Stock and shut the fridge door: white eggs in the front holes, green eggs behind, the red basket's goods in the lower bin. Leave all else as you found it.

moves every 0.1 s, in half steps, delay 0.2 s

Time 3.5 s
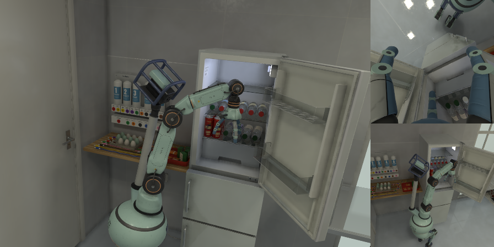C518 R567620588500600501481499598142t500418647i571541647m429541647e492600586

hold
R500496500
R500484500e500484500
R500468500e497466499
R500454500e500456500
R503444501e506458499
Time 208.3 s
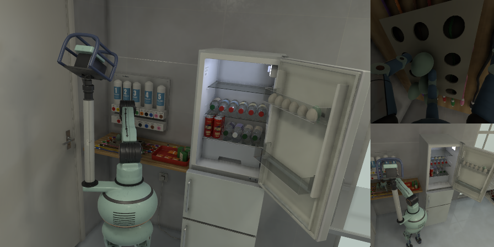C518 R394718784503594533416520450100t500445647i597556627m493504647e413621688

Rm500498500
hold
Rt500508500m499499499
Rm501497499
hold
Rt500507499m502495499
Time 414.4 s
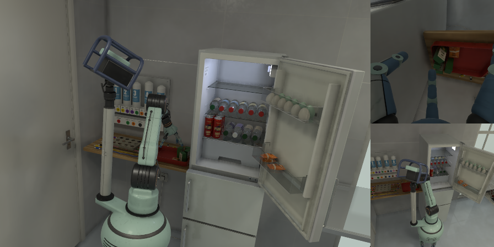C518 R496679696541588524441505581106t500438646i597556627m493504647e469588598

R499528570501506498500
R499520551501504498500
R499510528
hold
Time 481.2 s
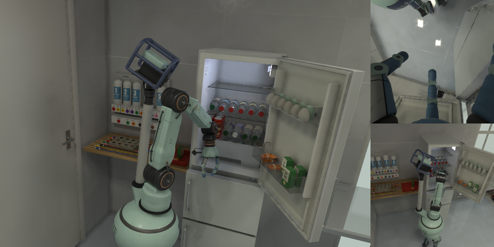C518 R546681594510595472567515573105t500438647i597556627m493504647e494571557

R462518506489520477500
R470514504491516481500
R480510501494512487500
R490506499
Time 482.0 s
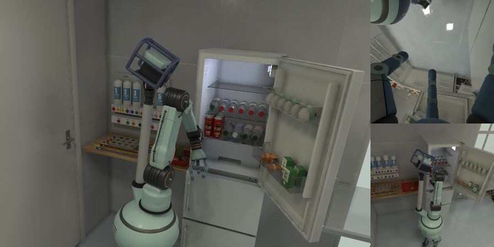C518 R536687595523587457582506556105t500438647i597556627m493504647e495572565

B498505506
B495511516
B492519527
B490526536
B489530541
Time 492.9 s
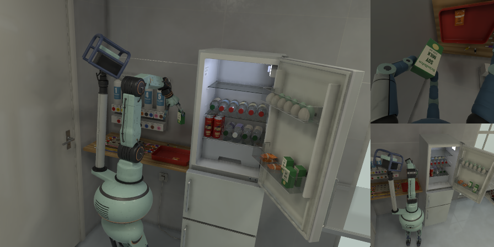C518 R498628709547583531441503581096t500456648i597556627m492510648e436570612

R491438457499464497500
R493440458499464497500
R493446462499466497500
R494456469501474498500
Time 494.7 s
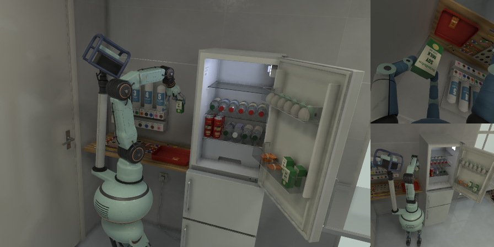C518 R495606694531581550411506546096t500456648i597556627m492510648e421572597

B490492500
B480484500
B470477501
B463472501
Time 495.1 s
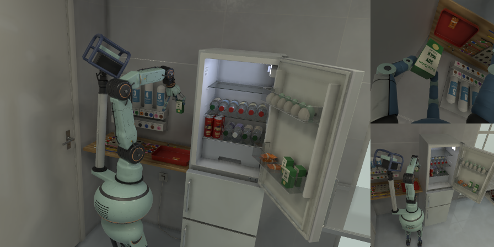C518 R495607692531581550411506545096t500456648i597556627m492510648e421572592

B459469501
B459469501
R502500501 B462471501
B467475501
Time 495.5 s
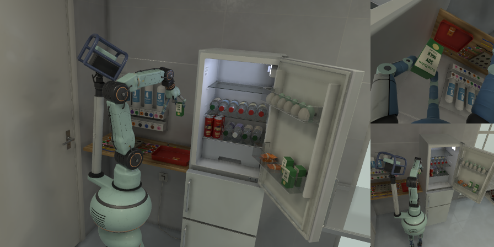C518 R495606673530581550411506545096t500456648i597556627m492510648e421572576

B475481501
B486489500
B496496499
B503497493
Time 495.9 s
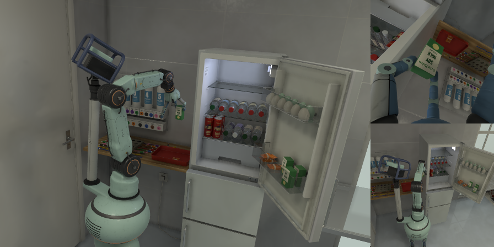C518 R495606653530581550411506545096t500456648i597556627m492510648e421572556

B506493483
B508488471
B509483461
B511478453
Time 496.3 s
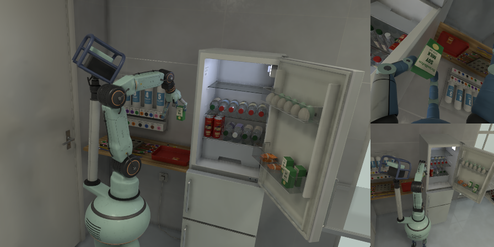C518 R498606653532581549412506547096t500456648i597556627m492510648e423572557

B514474445
B516471438
B517469431
B517466426
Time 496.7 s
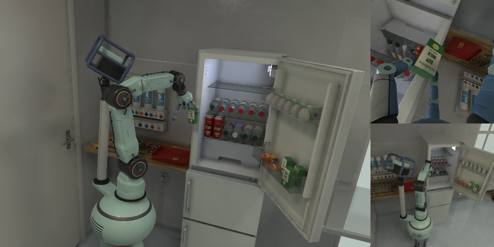C518 R518606641538581545419506558096t500456648i597556627m492510648e431572557

B518465423
B519464421
B519463419
B519463419
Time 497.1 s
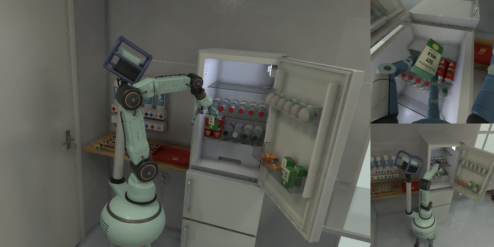C518 R547606619547581535434506575096t500456648i597556627m492510648e443572556

B519464421
B518466426
B517468429
B516471435
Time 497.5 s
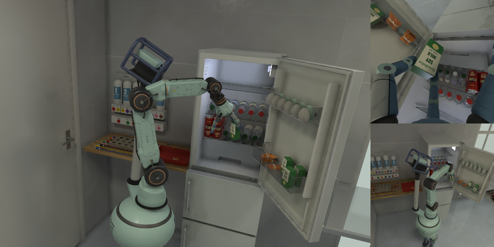C518 R572606587554581523453505588096t500456648i597556627m492510648e456572551

B514474443
B512478450
B510482459
B508486469
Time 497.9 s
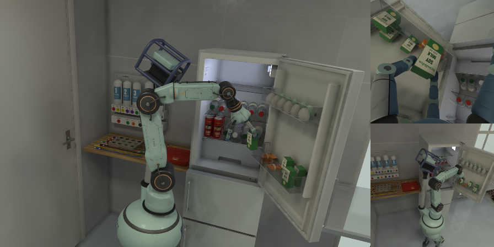C518 R588607554557581511473505596096t500456648i597556627m492510648e467572544

B506491479
B503495489
hold
hold
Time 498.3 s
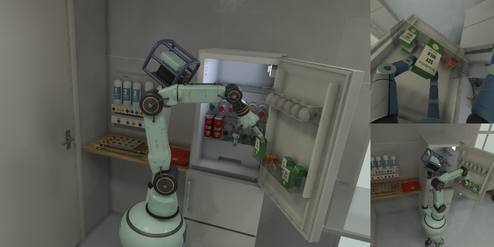C518 R592606541558581507481505598096t500456648i597556627m492510648e470572541

hold
hold
hold
hold
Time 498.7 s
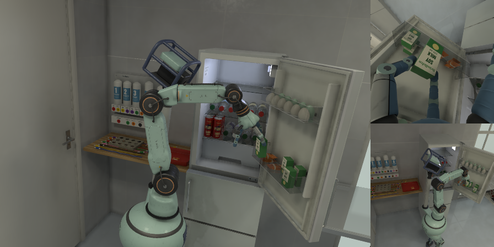C518 R591606541558581506482506598096t500456648i597556627m492510648e470572541

hold
R526500504499498503500
R553502506497494508500
R570504508498492510500
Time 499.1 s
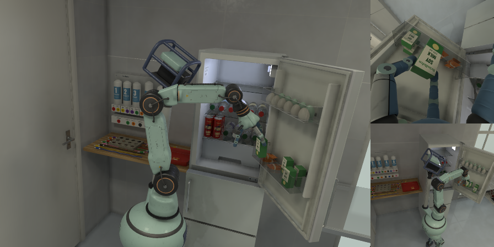C518 R592606541558581506482506598096t500456648i597556627m492510648e470572541

R571504507498492510500
R568502509498494510500
R566504509498494510500
R556516507499494507500
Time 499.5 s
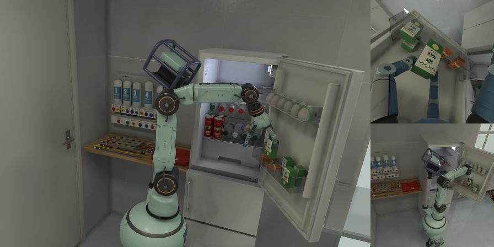C518 R606607542551586507476506597096t500456648i597556627m492510648e486570540

R544534504498494505500
R523550503
R505560502
R498558501
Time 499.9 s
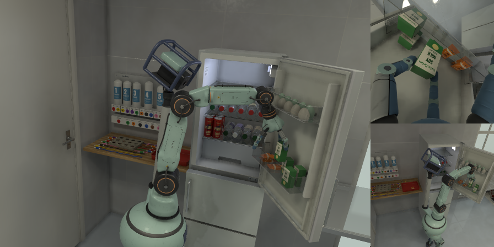C518 R618613544546588508472506596096t500456648i597556627m492510648e502570539

R497554499
R499544498
R498534501
R498524501
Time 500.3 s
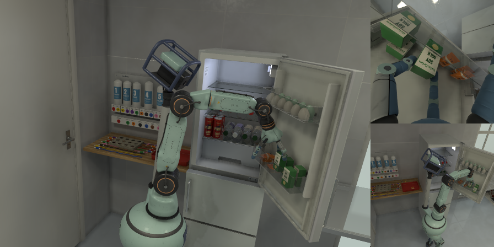C518 R618625544546588508472506596096t500456648i597556627m492510648e502570539

R496518500
R497516499
R497514499
R497508499
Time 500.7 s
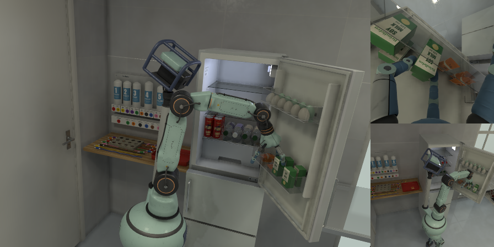C518 R617630544546588508472506596096t500456648i597556627m492510648e502570539

hold
R500500500
hold
hold
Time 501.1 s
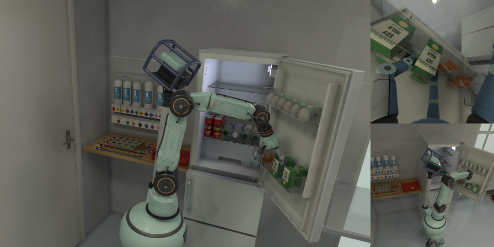C518 R617632544546588508472506596096t500456648i597556627m492510648e501570539

hold
hold
R499498503
hold
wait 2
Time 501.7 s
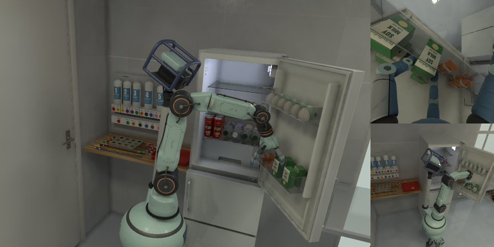C518 R617632544546588508472506596096t500456648i597556627m492510648e501570539

Rt500486500m497502500
Rm496503500
Rt500486499
Rt500486498m497501500
Rt500491498m498498500
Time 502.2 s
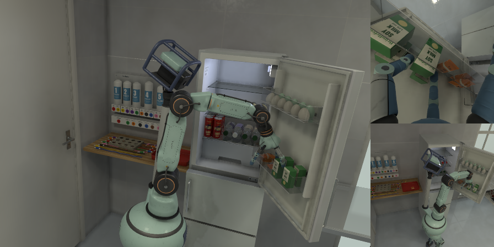C518 R617632544546588508472506596103t500447649i597556627m491510647e501570539

Rt500497499m498497500
Rt500502500m499497500
Rt500503500m499498499
hold
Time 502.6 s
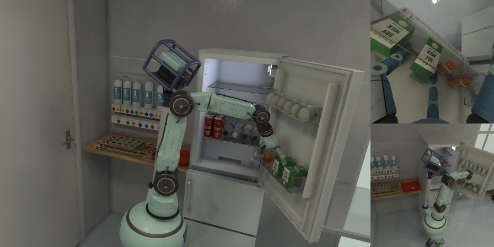C518 R617632544546588508472506596112t500436647i597556627m487509647e501570539

Rm499498499
Rm500499500
hold
R500498500
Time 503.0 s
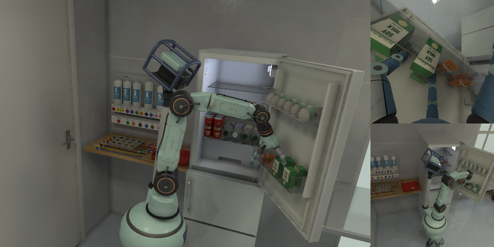C518 R617632544546588508472506596111t500438647i597556627m487508646e501570539

R502486499
R503470501m501499500
R503448501
R497438499
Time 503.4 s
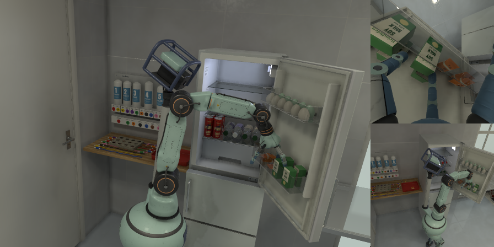C518 R617630544546588508472506596111t500438647i597556627m487508647e501570539

R473444493501500497500
R443458486502500495500m499500500
R420472484501500493500
R416482484501500493500
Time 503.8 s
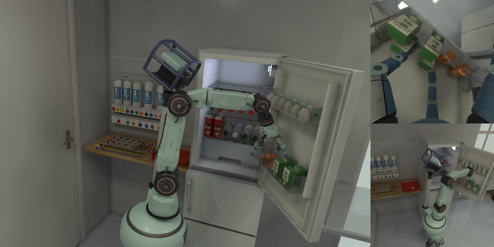C518 R614618543547588509472506596110t500438647i597556627m487507647e499570539

R432490485500500496500
R451494489501500497500
R473498495
hold
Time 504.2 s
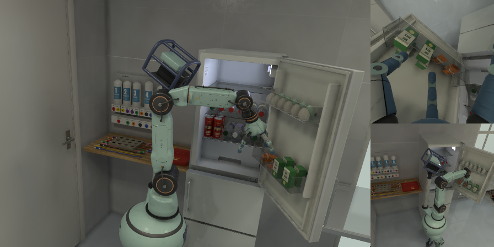C518 R598614540552585509472507596110t500438647i597556627m487507647e481570541

hold
hold
hold
Rt500493500m506497500
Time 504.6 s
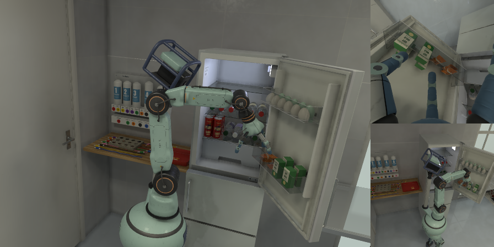C518 R595614540552585509472506596110t500438647i597556627m487507647e477571541

hold
hold
hold
hold
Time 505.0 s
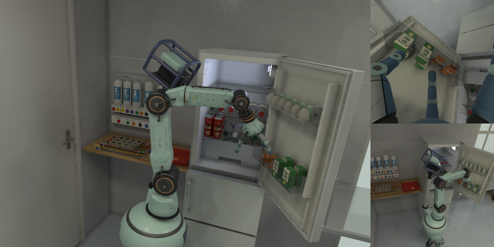C518 R595614540552585509472506596111t500432647i597556627m491505647e477571541

hold
Rm501500500
hold
hold
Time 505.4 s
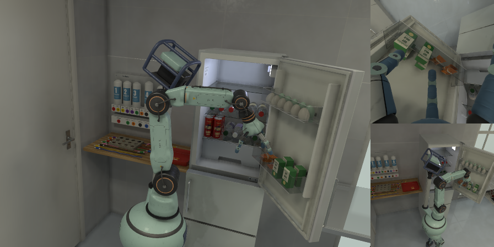C518 R595614540552585509472506596110t500431647i597556627m493504647e477571541

B500500502
B500500507
B499501513
B499501521
B499501528
B499501536
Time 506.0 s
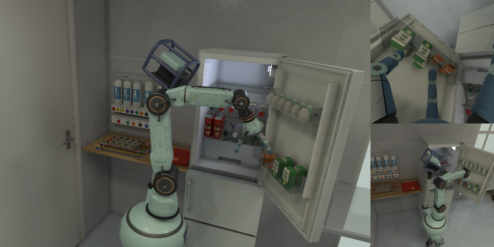C518 R595614544551585511469506595110t500431647i597556627m493504647e477571541

B498502542
B498502548
B498502554
B498502559
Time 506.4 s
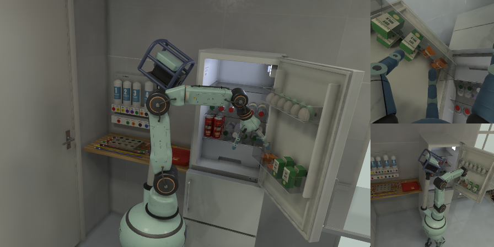C518 R594614555550585517459506591110t500431647i597556627m493504647e476571540

B498503564
B498503569
B497503573
B497503577
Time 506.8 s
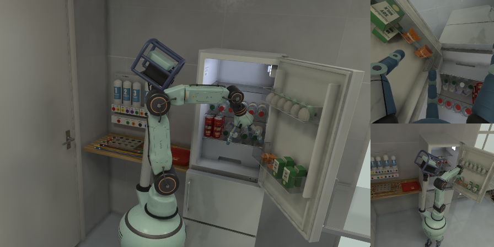C518 R588614574546585525443506582110t500431647i597556627m493504647e475571538

B497503578
B497503582
B497503584
B497504585
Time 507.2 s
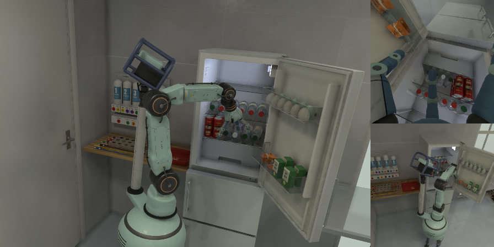C518 R574614599538585536424506565110t500431647i597556627m493504647e475571535

B496504585
B496503584
B497503583
B497503582
